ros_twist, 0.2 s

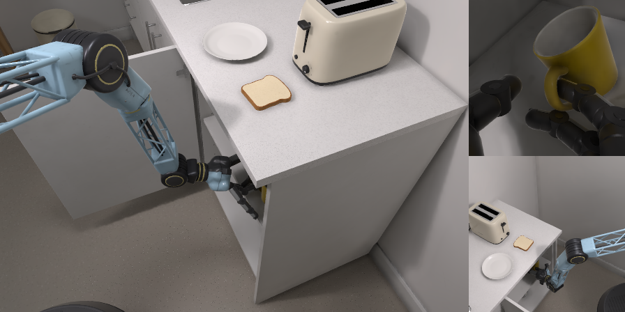R 771 -358 596, 48 -82 -31, -79 -24 -57, 33, tips 0 -40 176, 30 126 155, 0 16 176, -30 -12 160. Camera 74 -552 1583, 59 23 -77, 37 -93 0

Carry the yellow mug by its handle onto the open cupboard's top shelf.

twist: {linear: {x: 0.000, y: 0.000, z: 0.000}, angular: {x: 0.00, y: 0.00, z: 0.00}}
gripper: {position: 0.038}
thumb: {thumb_x: 0.000, thumb_y: 0.000, thumb_z: 0.000}
index: {index_x: 0.000, index_y: 0.000, index_z: 0.000}
middle: {middle_x: 0.000, middle_y: 0.008, middle_z: 0.008}
ring: {ring_x: 0.000, ring_y: 0.000, ring_z: 0.000}
